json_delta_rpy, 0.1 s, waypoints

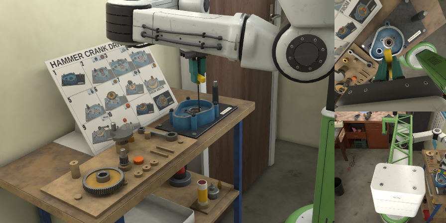R 121 -431 1017, 0 -1 -100, -91 41 0, 15. Base. Camera 983 283 1376, -65 -65 -38, -68 73 -7

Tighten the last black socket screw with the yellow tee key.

{"arm": {"position": {"x": 0.4, "y": 0.3, "z": -0.3}, "rotation": {"roll": 0.0, "pitch": 0.0, "yaw": 39.3}, "grip": 0.00}}
